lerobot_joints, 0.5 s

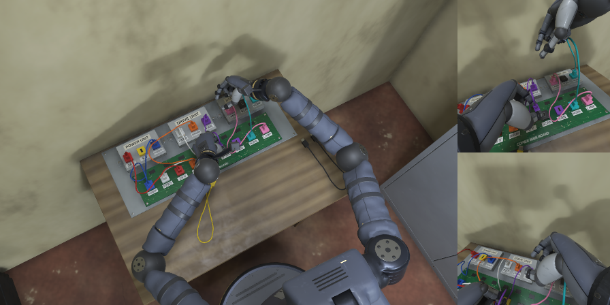R joints 68 25 -43 72 62 -66 46, 717 -90 228, 1 61 -79, 100 -3 0, 14, tips 15 26 124, 15 67 125, 6 43 74, -10 40 66, -21 39 59. L joints 66 21 -64 94 42 -70 76, 618 -32 138, 3 -46 -89, -100 -4 -1, 3, tips 19 -34 124, 16 -59 126, 6 -45 63, -10 -43 56, -22 -42 51. Torso joints 661. Base. Camera 152 223 1489, 30 -19 -94, -47 -88 3
{"right_j1.pos": 68.4, "right_j2.pos": 24.6, "right_j3.pos": -42.6, "right_j4.pos": 72.5, "right_j5.pos": 61.9, "right_j6.pos": -66.3, "right_j7.pos": 46.0, "right_grip.pos": 14, "right_thumb_x.pos": 14.9, "right_thumb_y.pos": 26.4, "right_thumb_z.pos": 123.9, "right_index_x.pos": 15.4, "right_index_y.pos": 67.0, "right_index_z.pos": 125.4, "right_middle_x.pos": 6.4, "right_middle_y.pos": 43.2, "right_middle_z.pos": 73.9, "right_ring_x.pos": -9.7, "right_ring_y.pos": 40.4, "right_ring_z.pos": 65.6, "right_little_x.pos": -21.2, "right_little_y.pos": 38.8, "right_little_z.pos": 59.4, "left_j1.pos": 65.7, "left_j2.pos": 20.9, "left_j3.pos": -63.9, "left_j4.pos": 93.7, "left_j5.pos": 41.6, "left_j6.pos": -69.6, "left_j7.pos": 76.1, "left_grip.pos": 3, "left_thumb_x.pos": 18.9, "left_thumb_y.pos": -34.2, "left_thumb_z.pos": 123.9, "left_index_x.pos": 15.7, "left_index_y.pos": -59.1, "left_index_z.pos": 125.6, "left_middle_x.pos": 6.4, "left_middle_y.pos": -44.8, "left_middle_z.pos": 62.9, "left_ring_x.pos": -10.3, "left_ring_y.pos": -42.9, "left_ring_z.pos": 56.2, "left_little_x.pos": -21.9, "left_little_y.pos": -41.9, "left_little_z.pos": 51.0, "t1.pos": 661.2, "forward.pos": 0.0, "left.pos": 0.0, "turn_left.pos": 0.0}

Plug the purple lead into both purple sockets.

{"right_j1.pos": 58.9, "right_j2.pos": 39.3, "right_j3.pos": -40.3, "right_j4.pos": 94.2, "right_j5.pos": 64.7, "right_j6.pos": -67.9, "right_j7.pos": 51.5, "right_grip.pos": 14, "right_thumb_x.pos": 14.8, "right_thumb_y.pos": 26.4, "right_thumb_z.pos": 123.9, "right_index_x.pos": 15.2, "right_index_y.pos": 66.6, "right_index_z.pos": 125.4, "right_middle_x.pos": 6.3, "right_middle_y.pos": 43.1, "right_middle_z.pos": 73.9, "right_ring_x.pos": -9.8, "right_ring_y.pos": 40.6, "right_ring_z.pos": 65.6, "right_little_x.pos": -20.9, "right_little_y.pos": 38.9, "right_little_z.pos": 58.6, "left_j1.pos": 68.2, "left_j2.pos": 11.2, "left_j3.pos": -66.5, "left_j4.pos": 84.5, "left_j5.pos": 37.7, "left_j6.pos": -71.1, "left_j7.pos": 77.3, "left_grip.pos": 0, "left_thumb_x.pos": 20.9, "left_thumb_y.pos": -68.2, "left_thumb_z.pos": 107.9, "left_index_x.pos": 23.1, "left_index_y.pos": -25.3, "left_index_z.pos": 106.5, "left_middle_x.pos": 6.3, "left_middle_y.pos": -44.9, "left_middle_z.pos": 63.5, "left_ring_x.pos": -10.4, "left_ring_y.pos": -43.2, "left_ring_z.pos": 56.0, "left_little_x.pos": -21.5, "left_little_y.pos": -41.9, "left_little_z.pos": 51.1, "t1.pos": 661.2, "forward.pos": 0.0, "left.pos": 0.0, "turn_left.pos": 0.0}
